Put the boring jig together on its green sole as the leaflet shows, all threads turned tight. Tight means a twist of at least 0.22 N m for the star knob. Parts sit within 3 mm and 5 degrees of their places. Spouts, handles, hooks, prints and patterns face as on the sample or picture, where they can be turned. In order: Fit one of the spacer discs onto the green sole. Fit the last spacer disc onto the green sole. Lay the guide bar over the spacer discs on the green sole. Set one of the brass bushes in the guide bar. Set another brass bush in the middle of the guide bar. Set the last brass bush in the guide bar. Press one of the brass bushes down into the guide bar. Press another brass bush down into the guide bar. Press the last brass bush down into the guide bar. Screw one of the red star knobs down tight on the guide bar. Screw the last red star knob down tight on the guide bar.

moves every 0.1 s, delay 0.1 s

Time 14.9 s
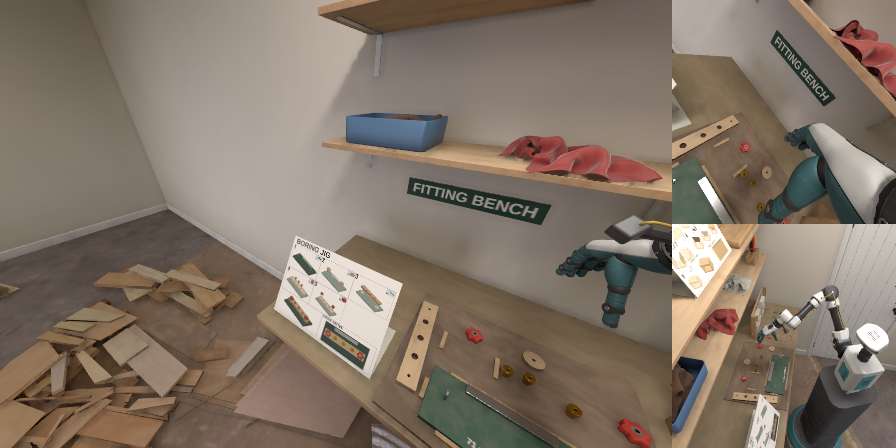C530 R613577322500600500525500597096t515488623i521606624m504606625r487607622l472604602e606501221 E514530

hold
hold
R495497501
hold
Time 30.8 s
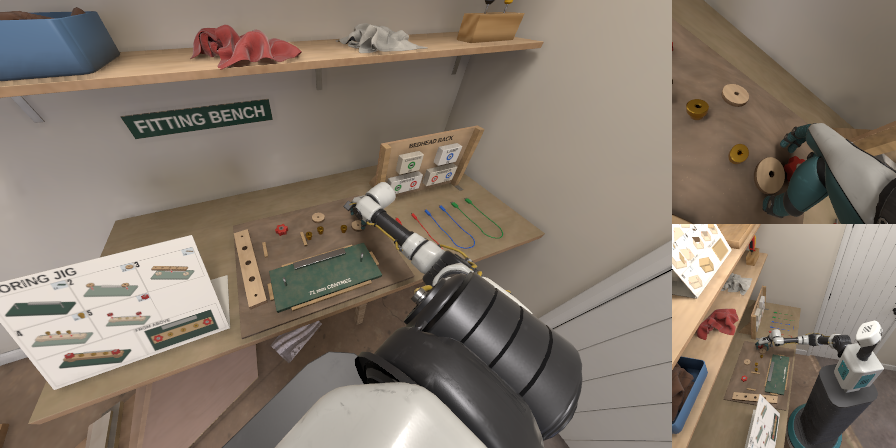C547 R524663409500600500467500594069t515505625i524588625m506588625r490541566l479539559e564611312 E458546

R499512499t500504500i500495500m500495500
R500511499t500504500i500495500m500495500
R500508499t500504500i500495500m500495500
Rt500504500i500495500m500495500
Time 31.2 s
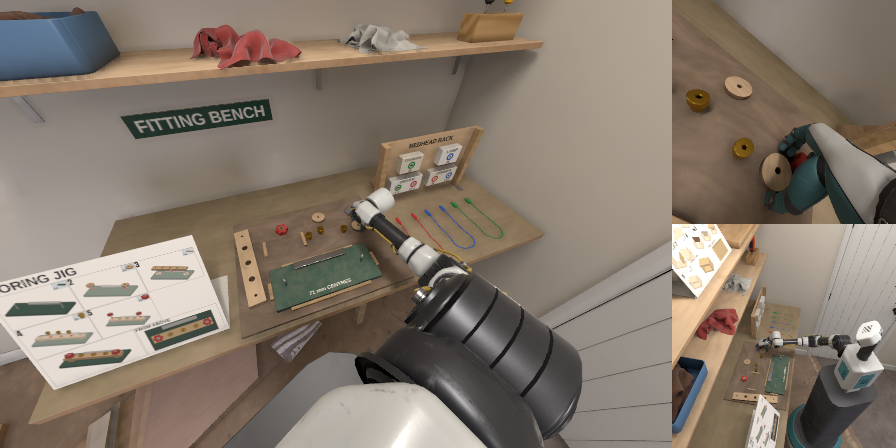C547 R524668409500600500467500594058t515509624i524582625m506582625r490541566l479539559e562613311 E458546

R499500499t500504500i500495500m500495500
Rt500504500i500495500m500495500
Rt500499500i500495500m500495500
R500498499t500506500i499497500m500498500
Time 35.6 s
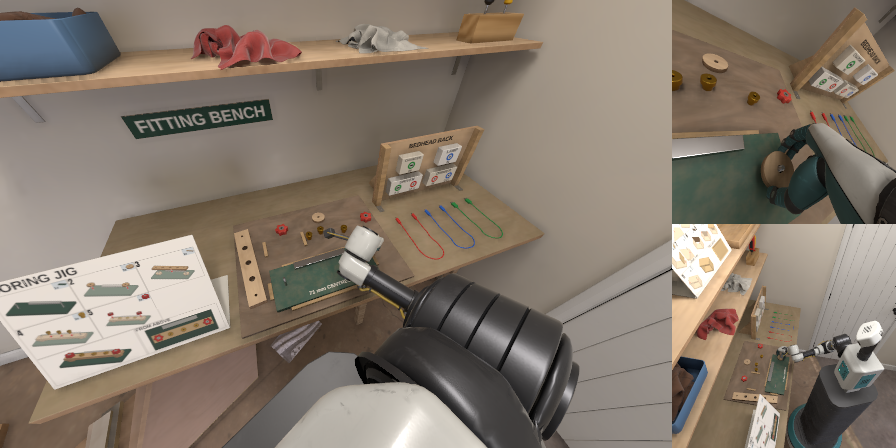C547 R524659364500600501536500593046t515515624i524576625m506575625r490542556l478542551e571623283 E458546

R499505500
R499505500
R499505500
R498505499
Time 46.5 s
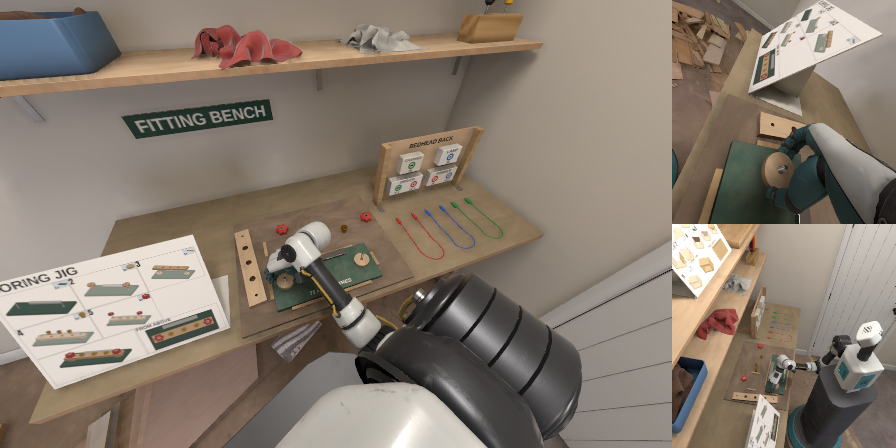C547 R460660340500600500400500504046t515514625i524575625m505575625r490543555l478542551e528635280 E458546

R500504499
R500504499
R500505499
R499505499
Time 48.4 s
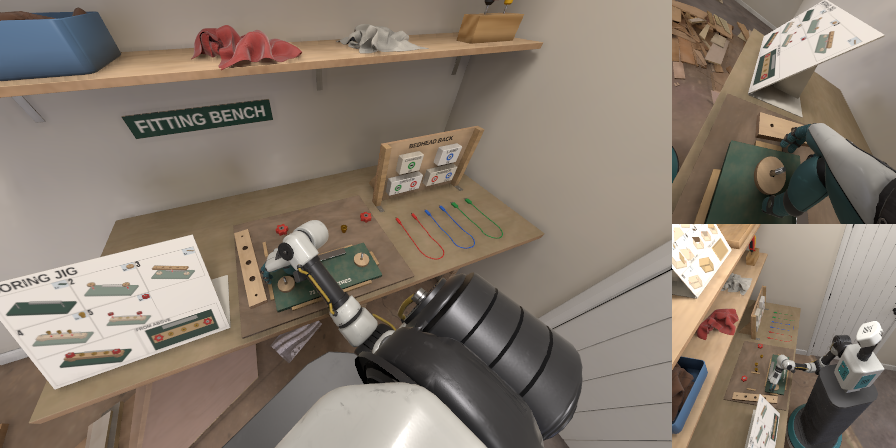C547 R458656342500600501400500501075t515501625i524592626m506591626r490541560l478540555e523634283 E458546

R463474521500487500500t500501500l501499504
R454484525500483500500l501499504
R451495527500482500500r500500502
R454506525500483500500
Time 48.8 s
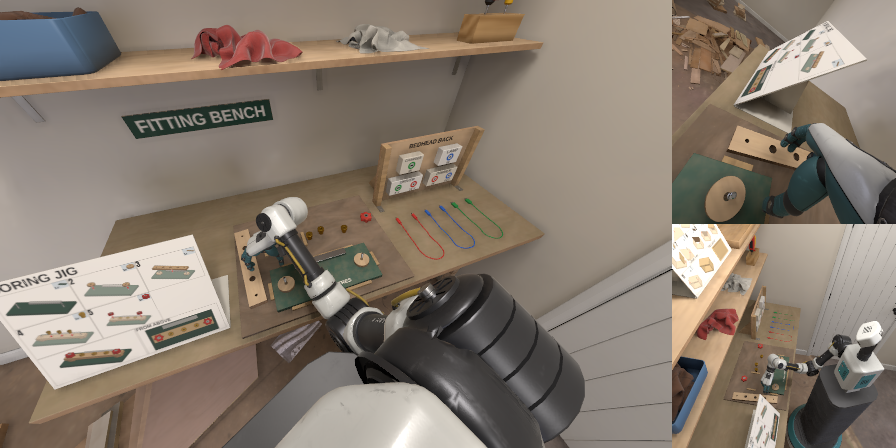C547 R444649350501600500401501483075t515502625i524592626m506592626r490541564l479539559e510628293 E458546

R458511523500485500500r500499501
R464516519501487500500r500499501
R470518517501489501500
R479519512501492501500
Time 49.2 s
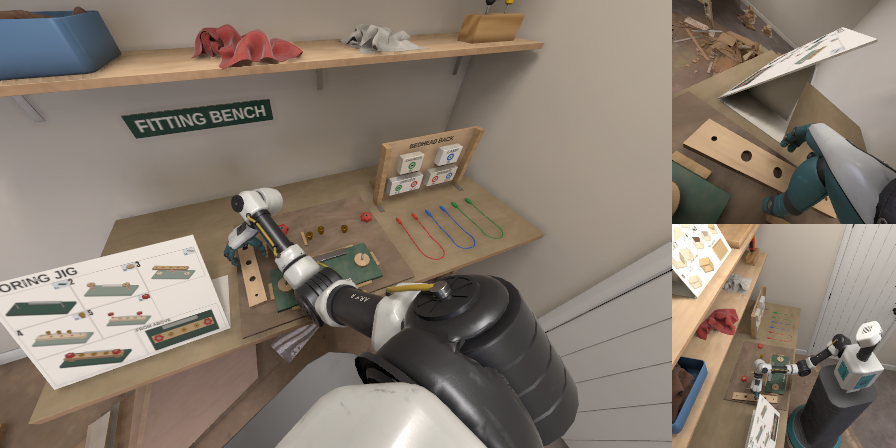C547 R427656360501600500408501461075t515502625i524592626m506592626r490540566l479539559e491612307 E458546

R488515506501496501500
R495510501501498500500
hold
hold
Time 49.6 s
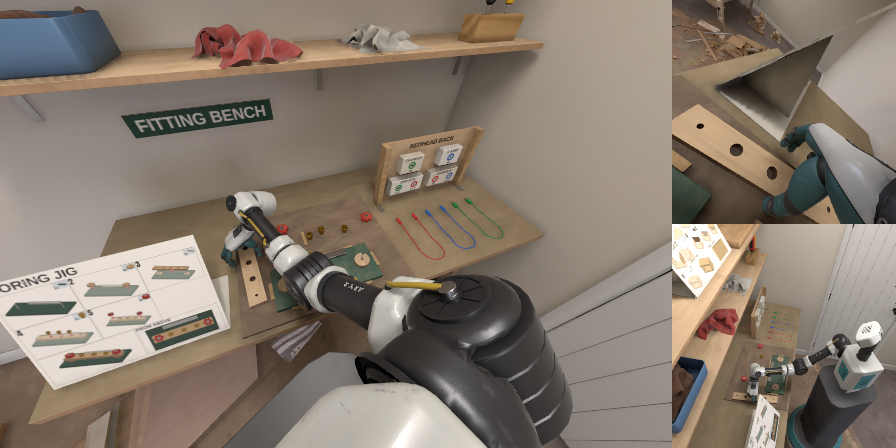C547 R424661362501600500410501457075t515502625i524592626m506592626r490540566l479539559e488607309 E458546

hold
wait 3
R501498498
hold
hold
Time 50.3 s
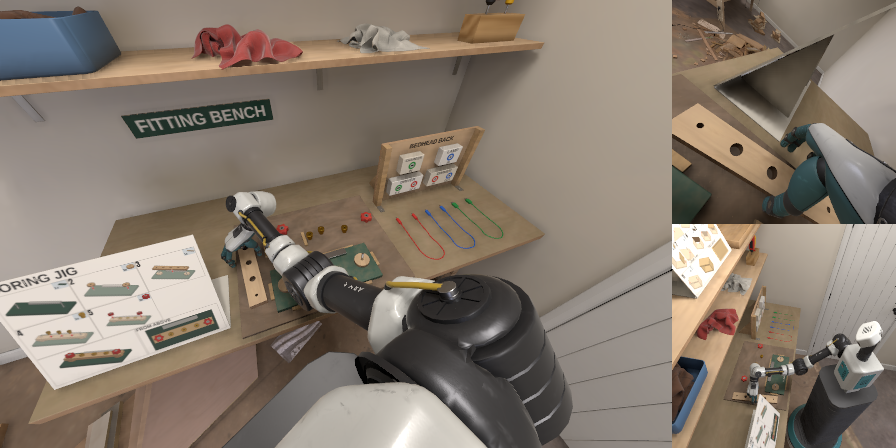C547 R424661362501600501410501457075t515502625i524592626m506592626r490540566l479539559e488607309 E458546

hold
R500504499500500501500t500504500i500496500m500495500
R500510499
R501513499499501501500t500504500m500495500
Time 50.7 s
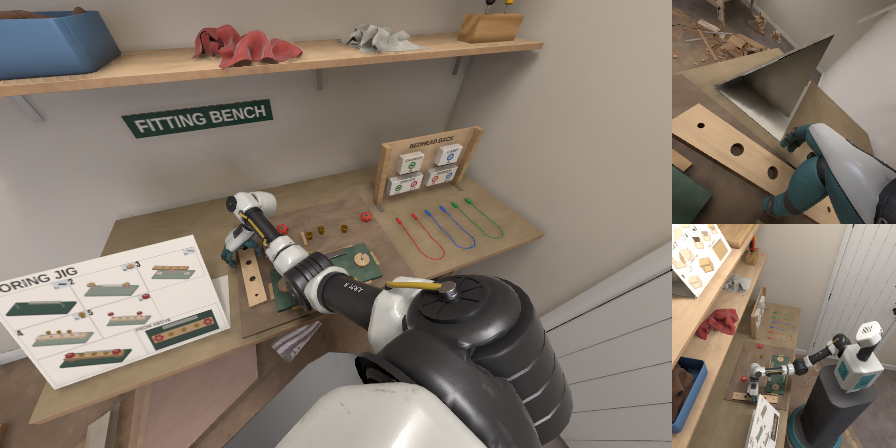C547 R424661362500600501410501457073t515503625i524591626m506591626r490540566l479539559e488607310 E458546

R501512499t500504500i500496500m500495500
R500510499t500504500m500495500
R500508498t500504500i500496500m500495500
R500504498t500504500i500496500m500495500
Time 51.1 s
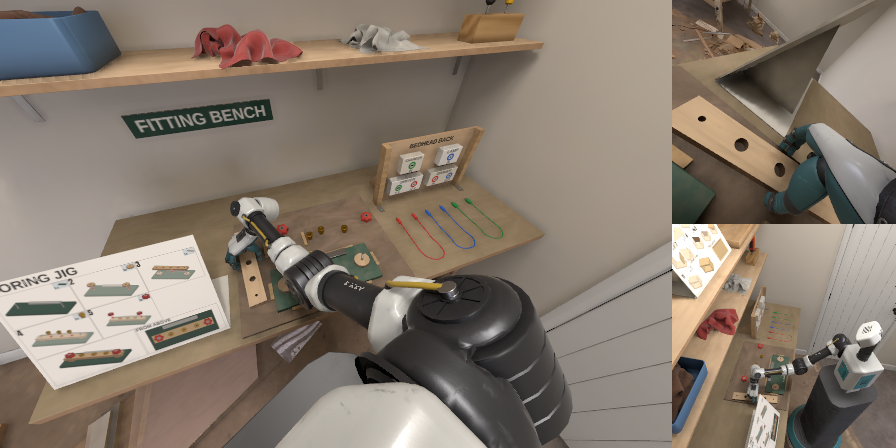C547 R424667362499600500409499458061t515508625i524585626m506583626r490540566l479539559e488607310 E458546

Rt500504500i500496500m500494500
Rt500504500i500495500m500494500
Rt500504500i500495500m500499500
Rt500499500i500495500m500500499
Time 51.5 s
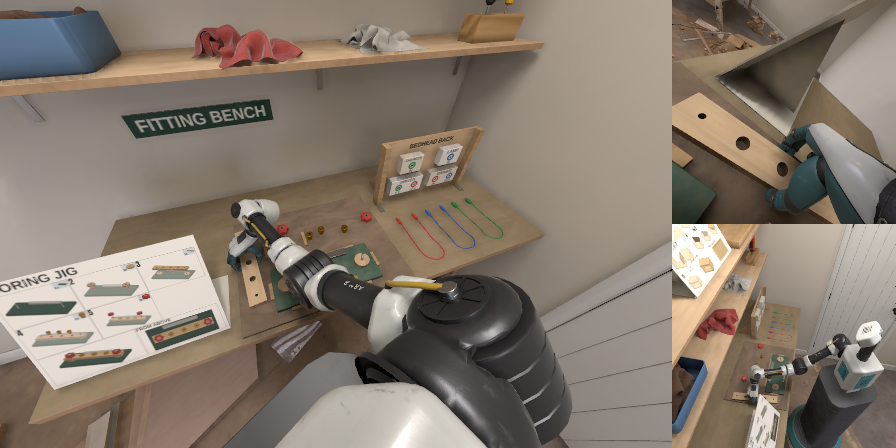C547 R424668362499600500409499458052t515512625i524580626m506578626r490540566l479539559e488607310 E458546

Ri500495500
Rt500512499i499494499m500492498r500500499l500500499
R500498499t502528495i499489498m500486497r500500497l500500498
R500494499t503538490i498484496m499482495l501500497
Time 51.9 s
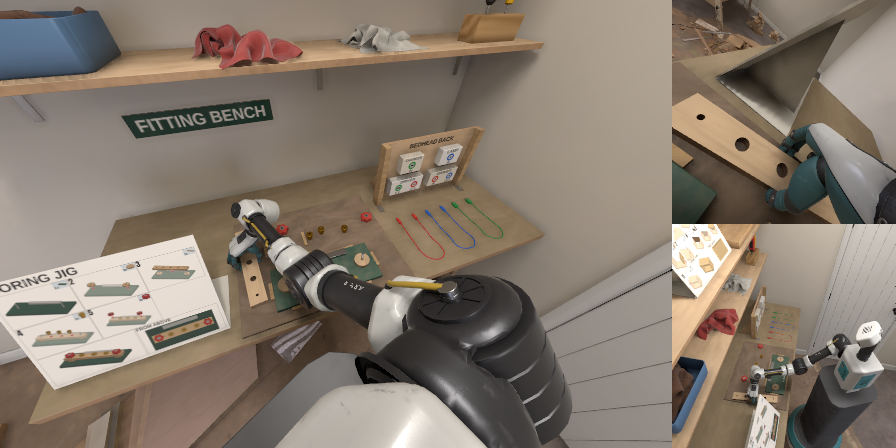C547 R424668362499600500409499458050t515512625i524577626m506577625r490540565l479539559e488607310 E458546

R502488499501501500500i499484496r500500497
R507479498501505500500t503537490i499481496m499480494r500500497l501501497
R514472496500509500500r500500497
R522470495500515500500i498481496r500500497l500500498
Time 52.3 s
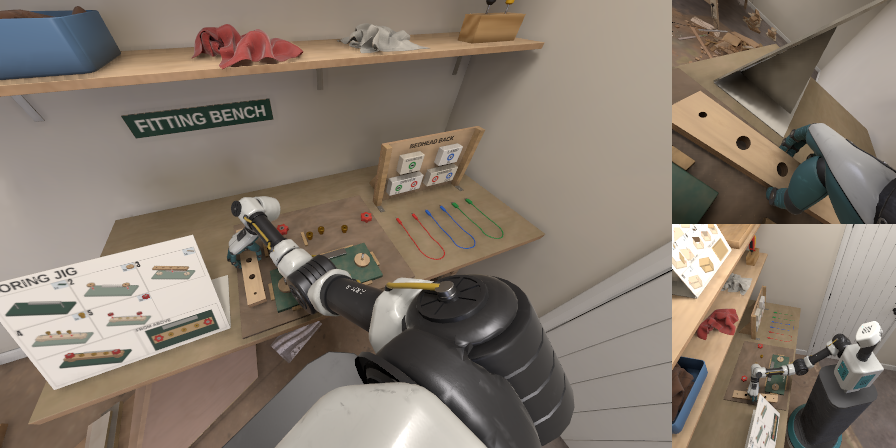C547 R427662361499600500407499464048t516514625i524576625m506576625r490540561l479540555e492612307 E458546

R528473495500519500500r500500497l500500498
R530478495500521500500
R530481494500521500500
R530485494500521500500r500501498l500501498
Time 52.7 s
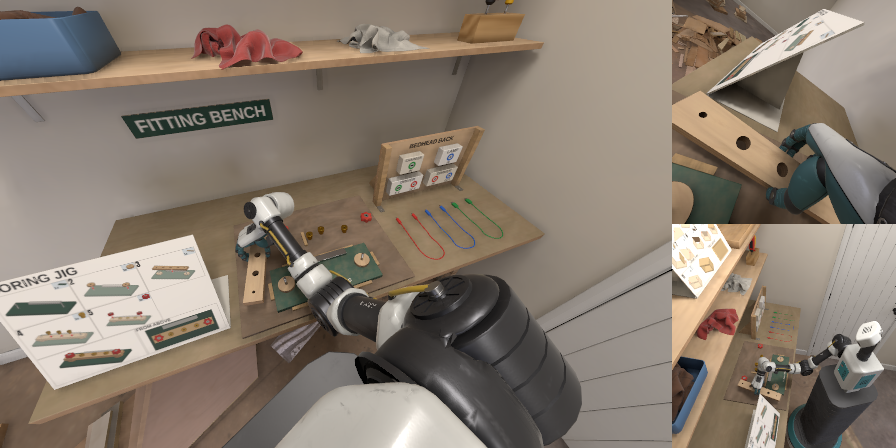C547 R438653360499600501400499491048t516514625i523576625m506576625r490540558l479540553e504623300 E458546

R530487494499521500500
R530489495499521500500
R530490495500521499500t502537490r499501499l500501499
R530492495500521499500
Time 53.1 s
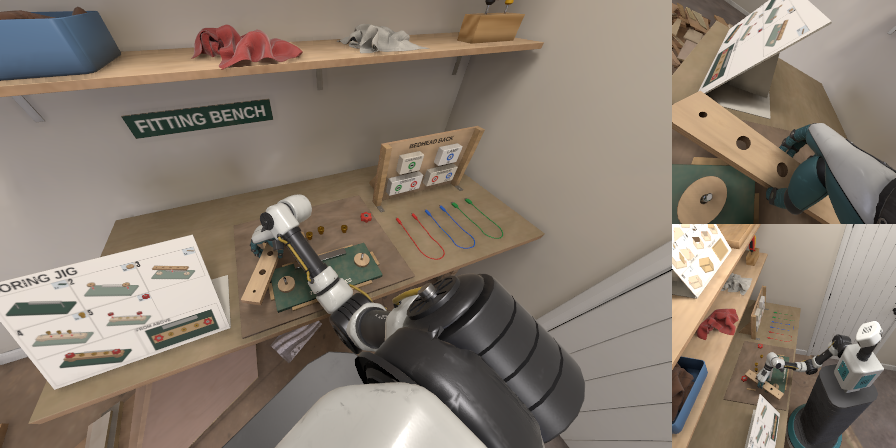C547 R450650358499600500402499520048t516514625i523576625m506576625r490541557l478541551e515629294 E458546

R530492495500521500500
R530493494500521500500r500502499
R530494494500521500500
R530495494500520499500
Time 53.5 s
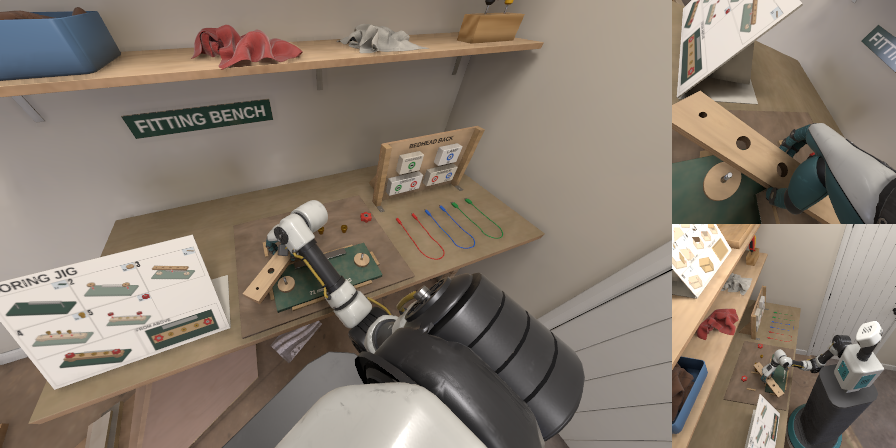C547 R462647356499600500412499548048t516514625i523576625m506576625r490543556l478542551e525633288 E458546

R530496495500520499500
R529497495500521500500
R530498495500521500500
R530499494500521500500
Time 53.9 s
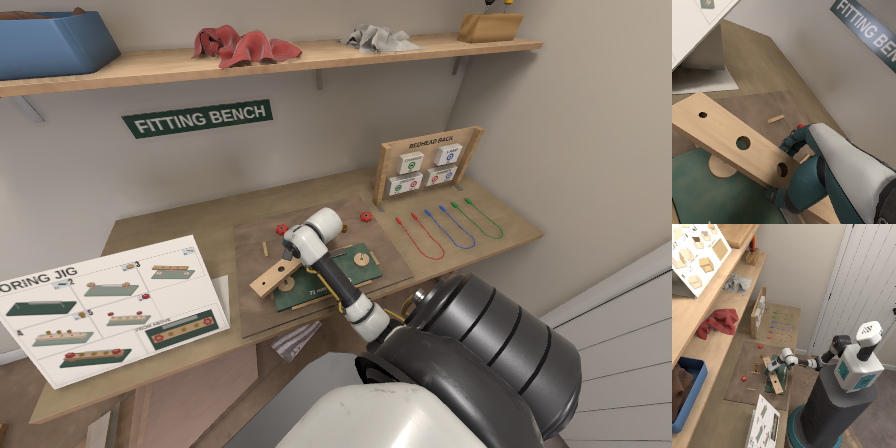C547 R474647355499600500429499571048t516514625i523576625m506576625r490543555l478542551e535634282 E458546

R529500494500521499500
R529501495500521499500
R528502496500520499500
R524504496500517500500
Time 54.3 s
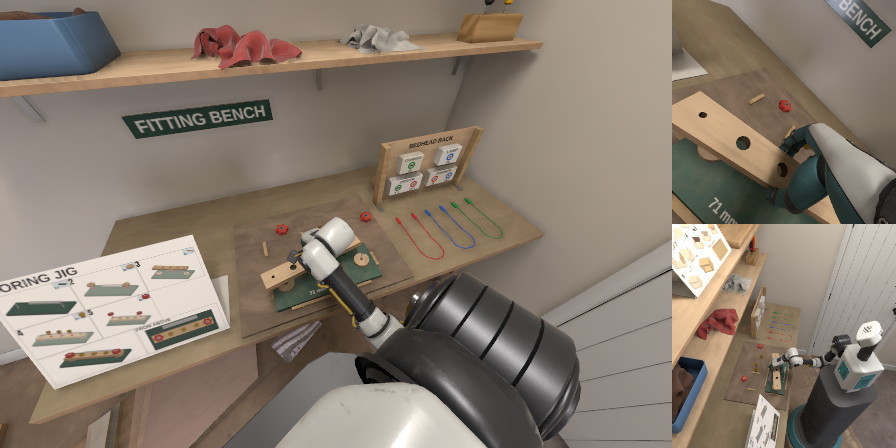C547 R486648353499600500453499588048t516514625i523576625m506576625r490543555l478542551e543634276 E458546

R518506496500513500500
R512507497500509500500
R506506498500505499500
hold
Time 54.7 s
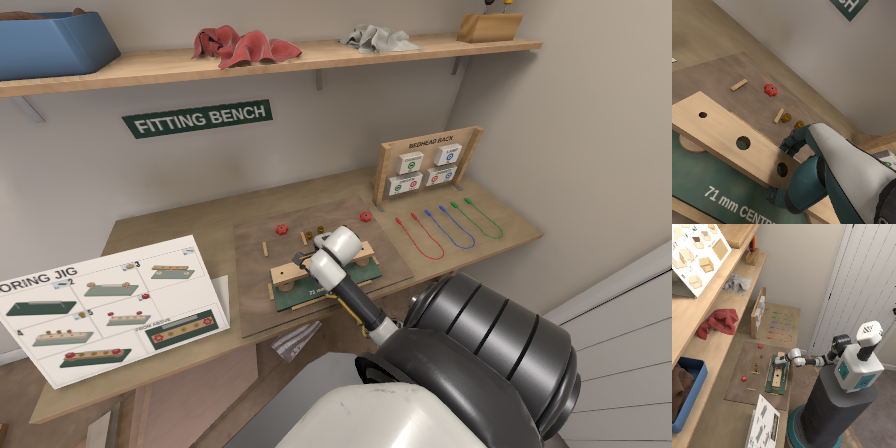C547 R492651352499600501465499594048t516514625i523576625m506576625r490543555l478542551e547634272 E458546

hold
R499499500
hold
hold
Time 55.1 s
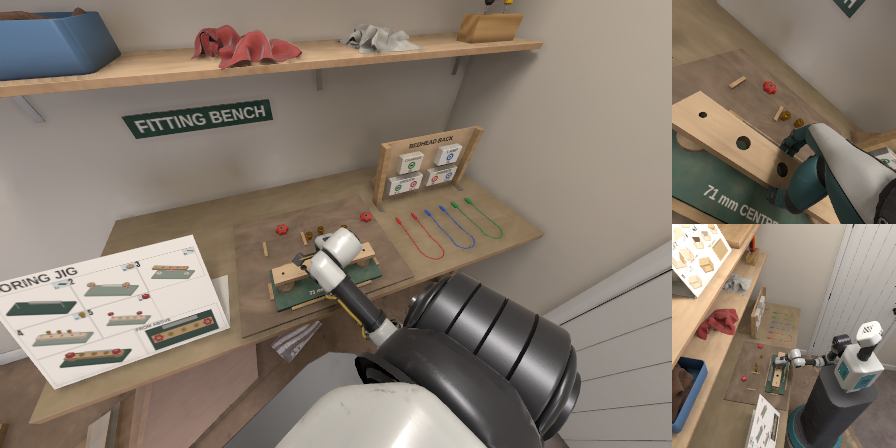C547 R492651352500600500466500594048t516514625i523576625m506576625r490543555l478542551e547634272 E458546

hold
Rt501537490
R498498499
hold
R498498500
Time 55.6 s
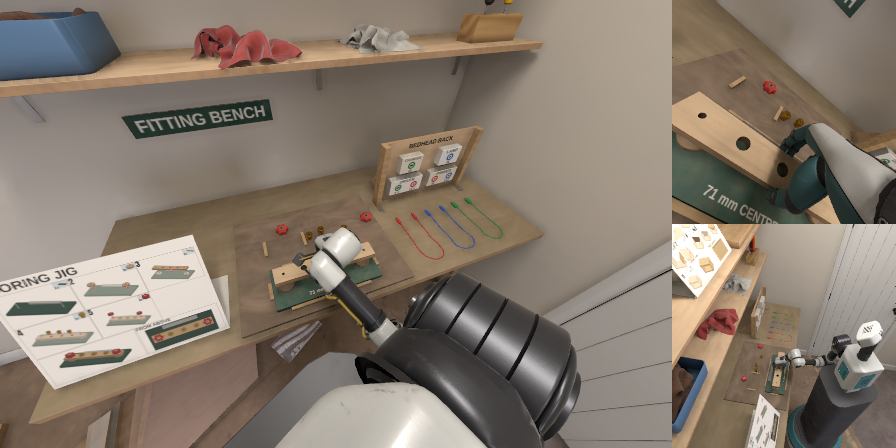C547 R492651352500600500465500594048t515514625i523576625m506576625r490543555l478542551e547634272 E458546

hold
hold
hold
R499499499t503537490
R498501500500501499500
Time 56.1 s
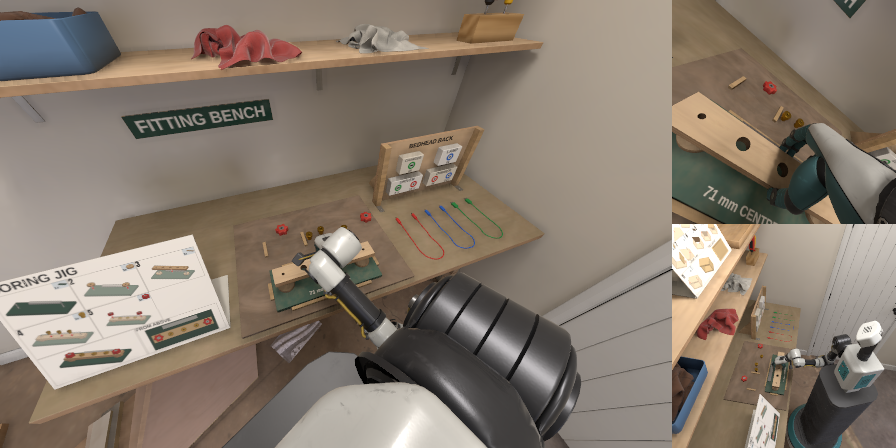C547 R492651352500600500465500594048t515514625i523576625m506576625r490543555l478542551e547634272 E458546

R498503500
R498503500501501499500
R499503499
R499503499
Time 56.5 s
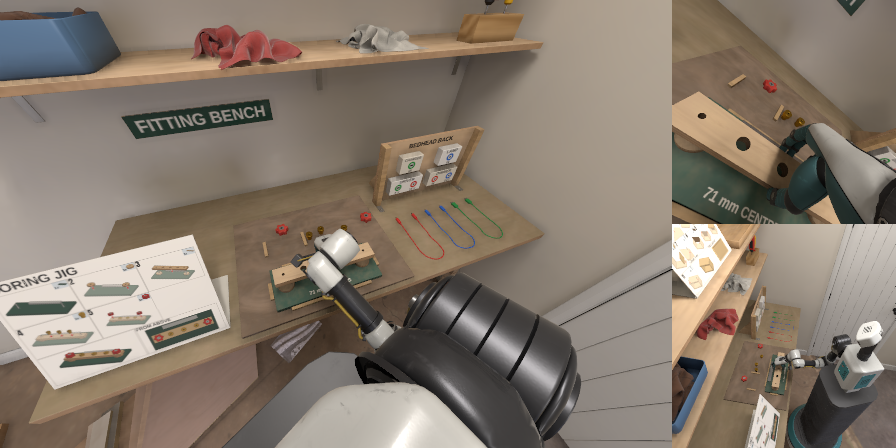C547 R492653353501600501467499594048t515514625i523576625m506576625r490543555l478542551e545635271 E458546

R499504499
R499505499
R499505499
R499504500
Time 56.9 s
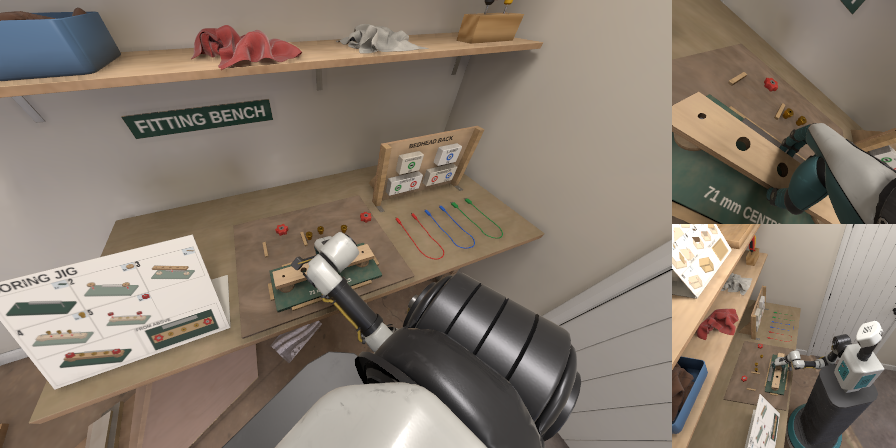C547 R492655353501600501467499594048t515514625i523576625m506576625r490543555l478542551e545635270 E458546

R499504500
R499504499
R499505499
R499505499
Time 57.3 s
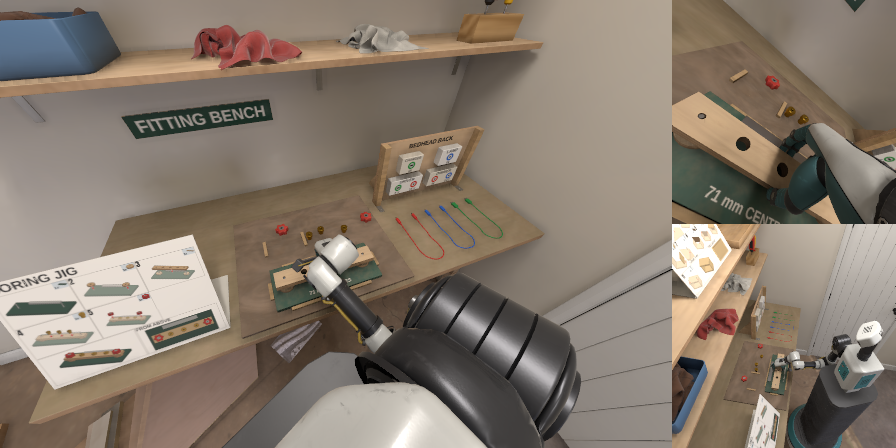C547 R492658353501600501467499594048t515514625i523576625m506576625r490543555l478542551e545635269 E458546

R499504500
R499504500
R499504500
R499505499
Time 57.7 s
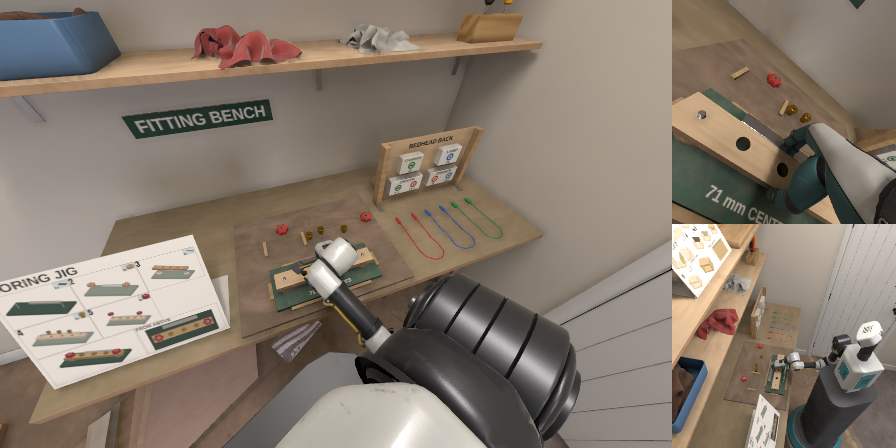C547 R492660353501600501467499594048t515514625i523576625m506576625r490543555l478542551e545635268 E458546

R499503499
R499502499
R499502499499500500500
hold
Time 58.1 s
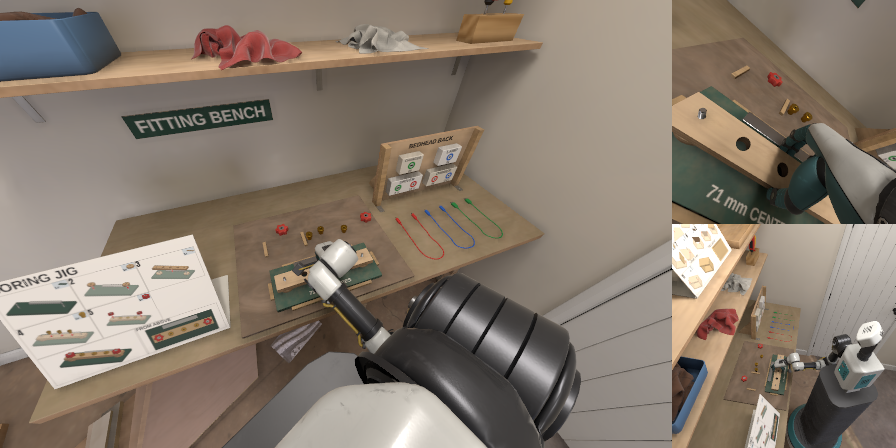C547 R492661353501600501467499594048t515514625i523576625m506576625r490543555l478542551e545635268 E458546

hold
Rt502529494i499486497m500485496
R499501499t501510499i500495499m500495499
Rt500499500i500501500m500501500
R499499499t500497500i500503500m500503500
R499494500499500500500t500496500i500505500m500505500
R500487502499500501500t500493500i500510500m500509500r500498504l500499504
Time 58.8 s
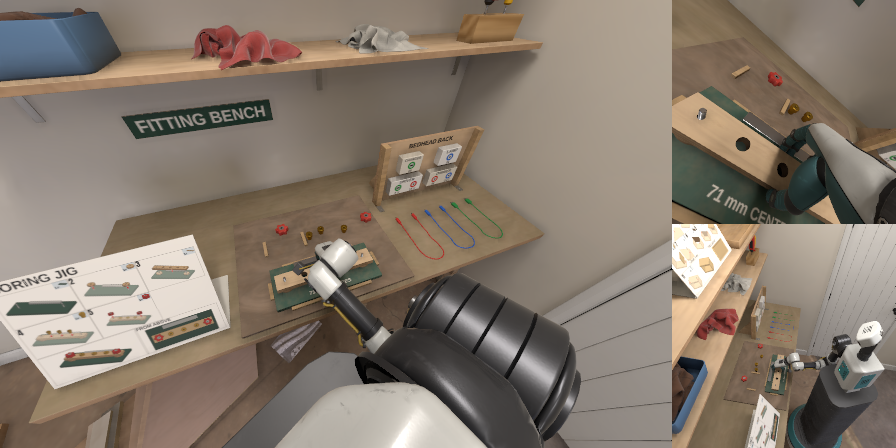C547 R492661353501600500467500594053t514511625i523579625m506579625r490543555l478542551e546635268 E458546

R502478509t500496500i500506500m500506500r500499503l500499503
R505473517500501501500t500499500m500503500r500498506l501498505
R510473530500502500500t500502500l500499503
R513478540500503500500l500500503
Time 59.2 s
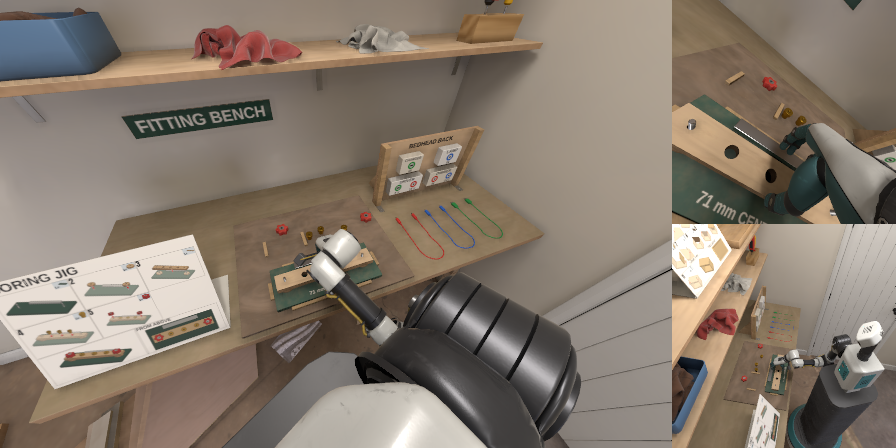C547 R493655356499600500467500594065t514506625i524586625m506586625r490542559l478540554e549633275 E458546

R515485547500503500500r500500502l500500503
R516491549500503500500r500500502l501500502
R517497549500503500500r500500502
R516501548500503500500r500500502l501500501
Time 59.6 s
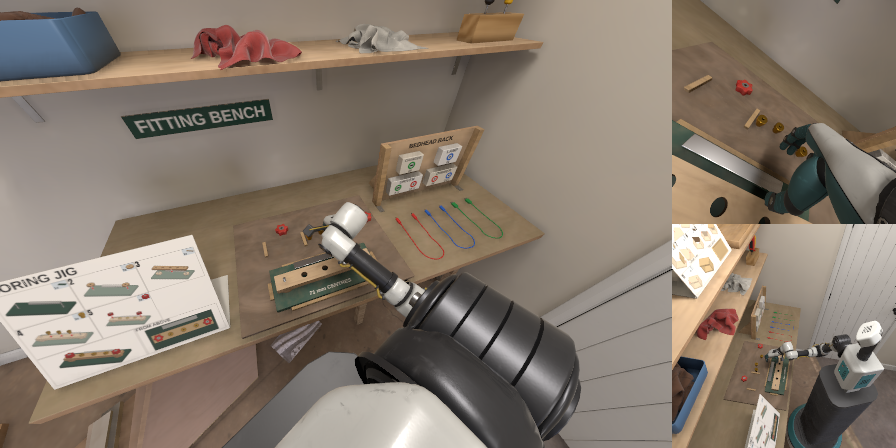C547 R499649374499600499471501596063t514508625i524586625m506586625r490541563l478539558e559625295 E458546

R516506548501503500500r500500502
R515509547501503500500
R513513540501503500500
R511514532
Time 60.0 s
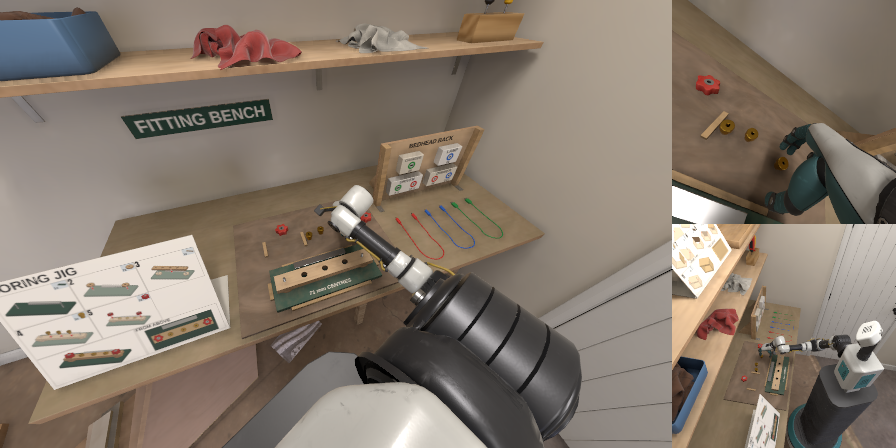C547 R506652395499600499475501597063t514508625i524586625m506586625r490541566l479539559e558618308 E458546

R506514519501501499500
R503511509
R500506502
R500501499
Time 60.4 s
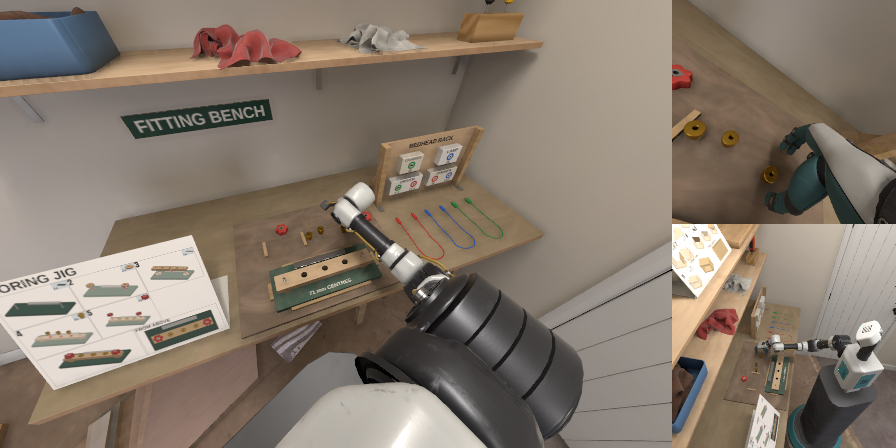C547 R509657403500600499477501597063t514508625i524586625m506586625r490541566l479539559e554618309 E458546

R500499498500500500500
hold
hold
R499501499t501504500i500495500m500495500
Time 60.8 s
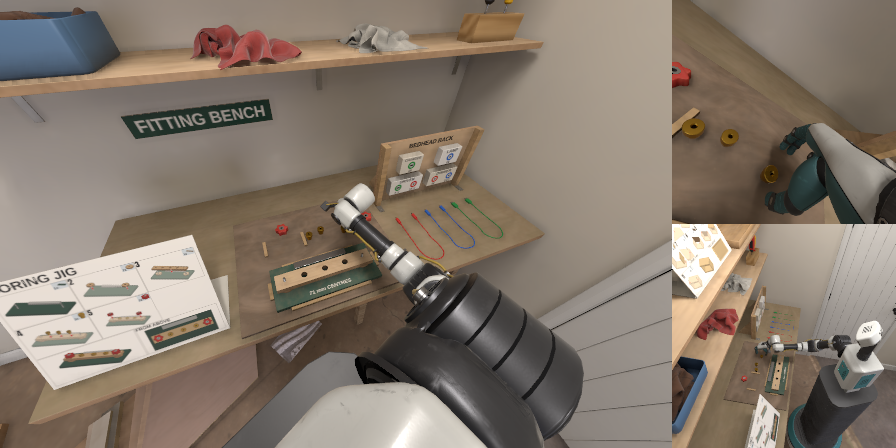C547 R509657403500600499477501597063t514508625i524586625m506586625r490541566l479539559e554618309 E458546

R499503499
R499505498t500504500i500495500m500495500
R500505498501501500500t500504500i500495500m500495500
R500506498t500504500i500495500m500495500
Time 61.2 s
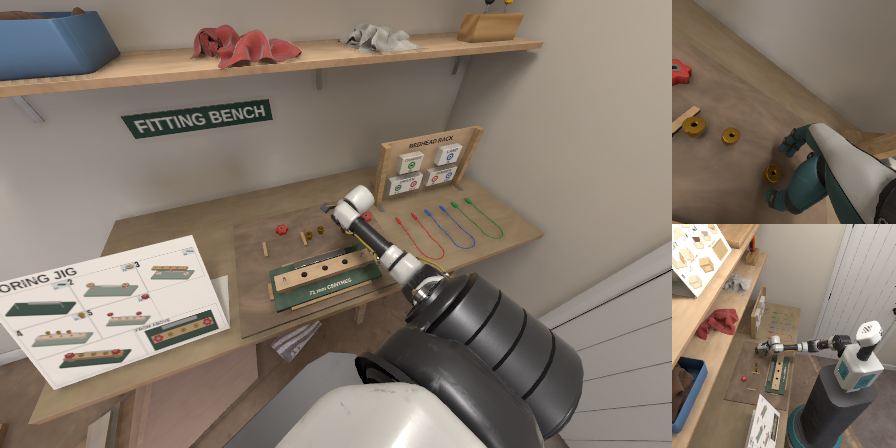C547 R509660402500600500477500597052t515512625i523579625m506580625r490541566l479539559e554619308 E458546

R500505499t500504500i500495500m500495500
R500505499t500504500i500495500m500495500
R500505499t500504500i500495500m500495500
R500504499t500505500i500495500m500495500
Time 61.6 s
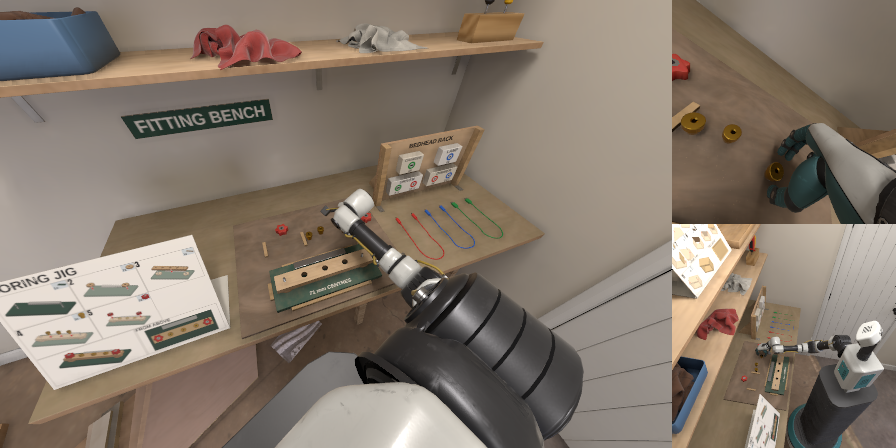C547 R509663402500600500477500597041t515517625i523573625m506573625r490541566l479539559e553620307 E458546

R499503499t500505500i500495500m500495500
R499502499t500505500i500495500m500495500
R499502499t500505500i500495500m500495500
Rt500505500i500495500m500495500
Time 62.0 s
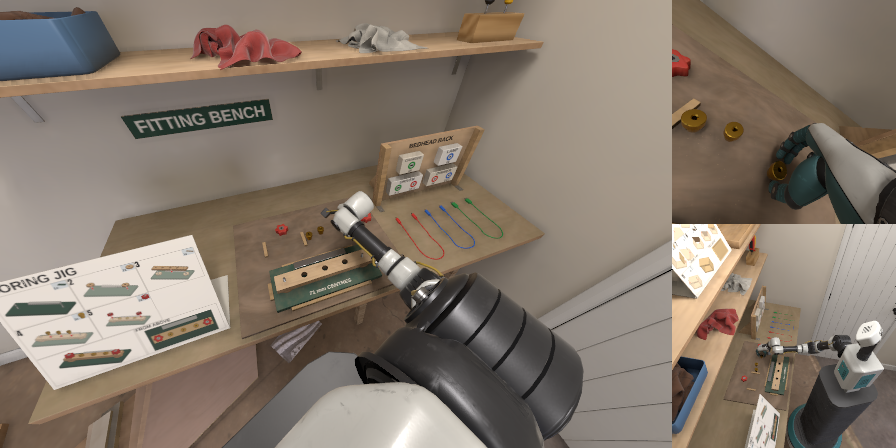C547 R509664402500600500477500597029t515523625i523567625m506567625r490541566l479539559e552620307 E458546

Rt500505500i500495500m500495500
Rt500505500i500495500m500495500
Rt500503500i500495500m500494500
Ri500499499m500499499
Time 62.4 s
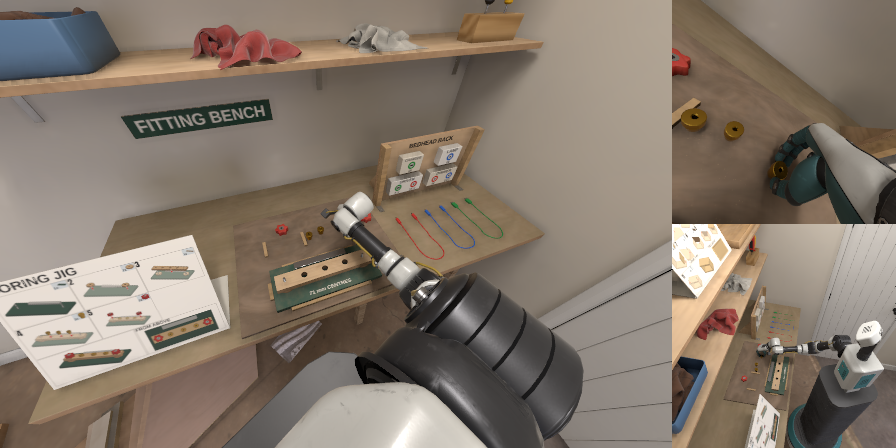C547 R509664402500600500477500597021t515526625i524561626m506562626r490541566l479539559e552620307 E458546

Rt500512496i499496498m500495497r500500499l500500499
Rt502522493i499492497m499492495r500500497l500500497
R500497499t502528490i498488496m499487494
R500493498t502525491r500500497
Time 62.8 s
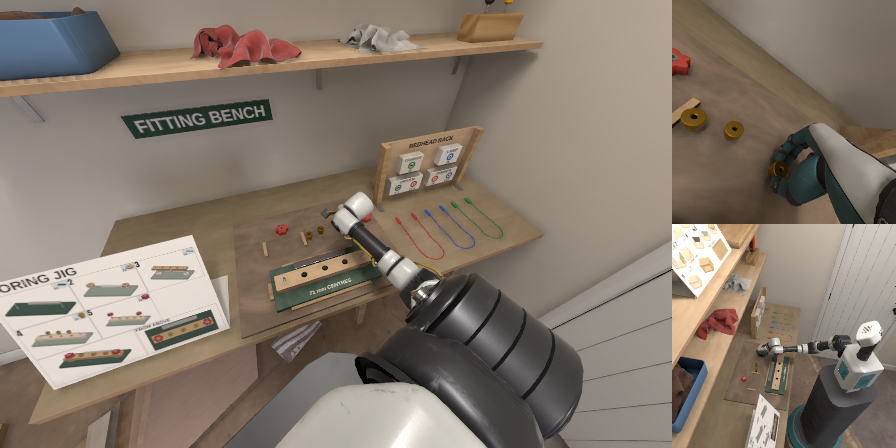C547 R509664402500600500477500597018t516529624i524561625m506562625r490541563l479540557e552620307 E458546

R500487497r500500497l501501498
R499478491l501501498
R499470484r500500497l500501498
R499466470
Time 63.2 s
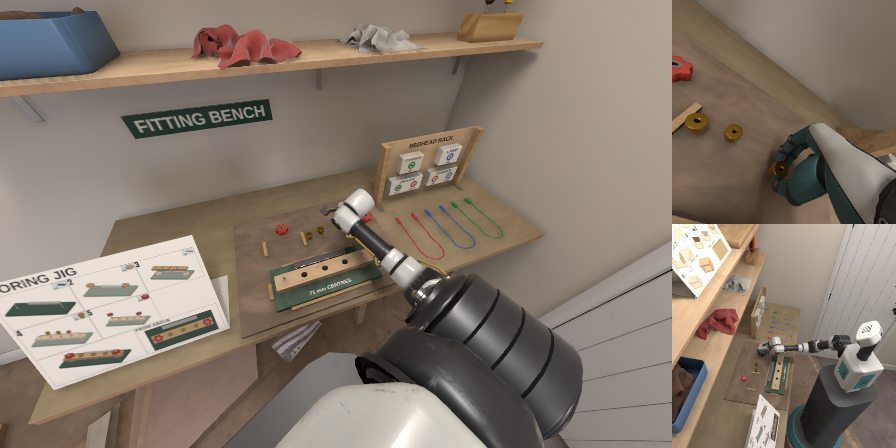C547 R509657399500600500477500597017t516529624i524561625m506562625r490541560l479541554e557619307 E458546

R499467456r500501497l500500498
R499474446
R499481441l500501498
R498490440i498488496r499501498
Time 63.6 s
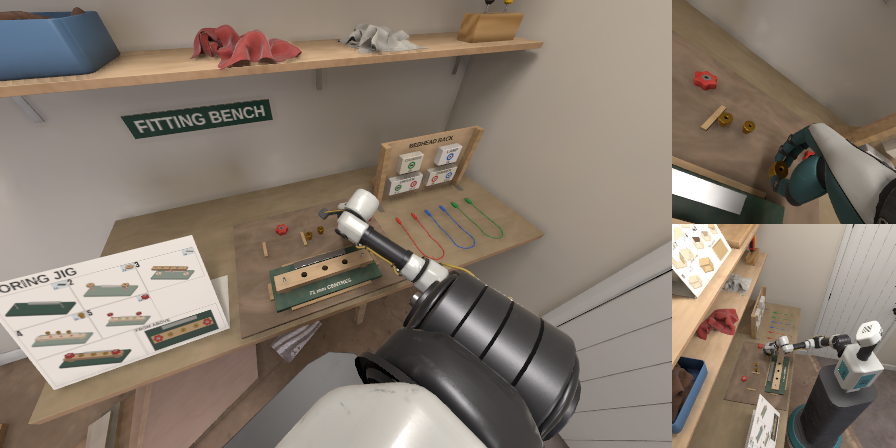C547 R509648383500600501478499597017t516529624i524561625m506562625r490541558l479541553e568616303 E458546

R498497441
R498505450
R498510463
R498511478
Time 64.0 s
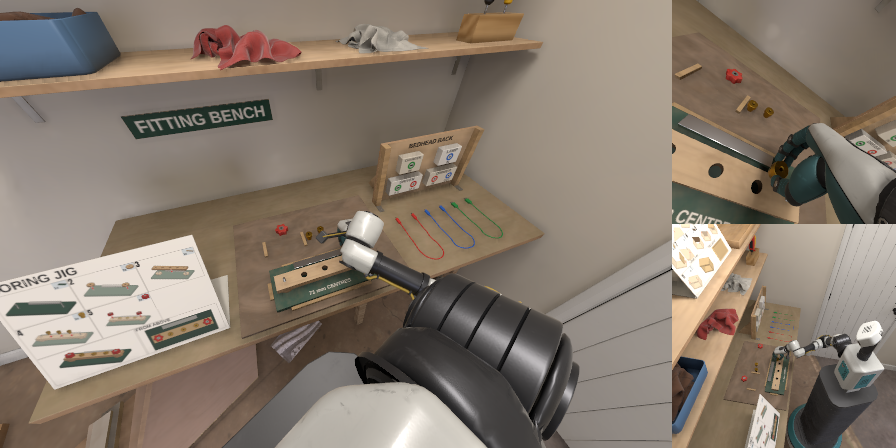C547 R508648362500600501477499597017t516529624i524561625m506562625r490542556l478542551e577615292 E458546

R498509489
R498505497
hold
hold
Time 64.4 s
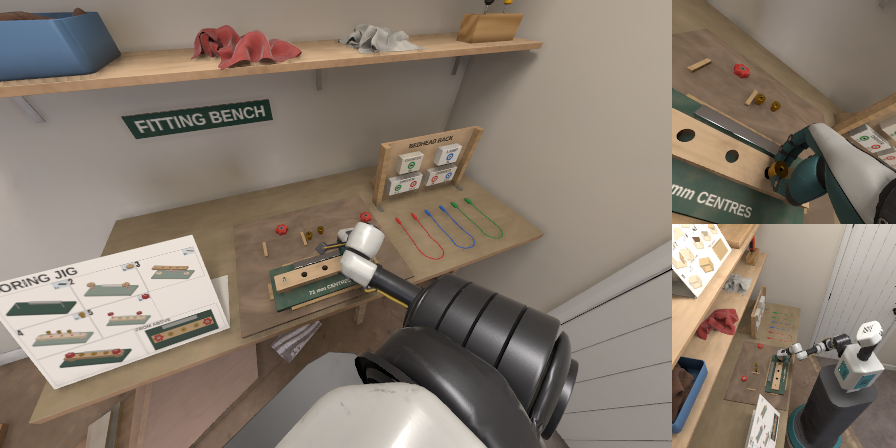C547 R509651358500600500477500597017t516529624i524561625m506562625r490542556l478542551e576619285 E458546

hold
R498499499
R498500499501500501500
R498502499502500502500
R498503499
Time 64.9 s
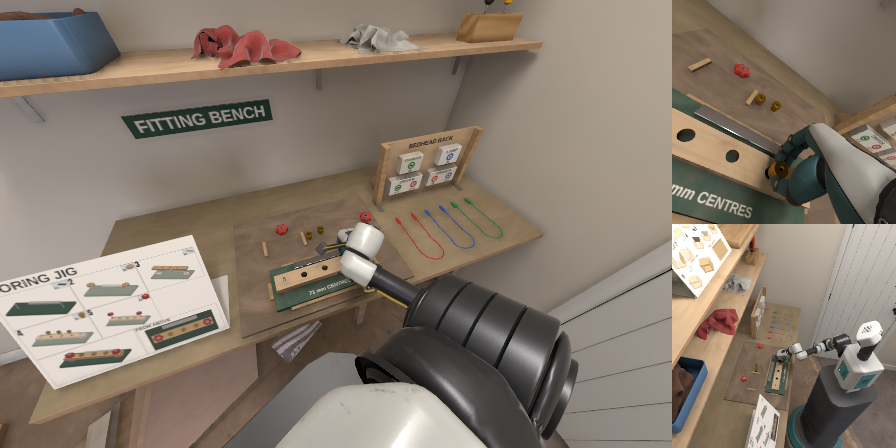C547 R508651358499600501477499597017t516529624i524561625m506562625r490542556l478542551e576619284 E458546

R498504499501500501500
R498504499
R499505499
R499504500
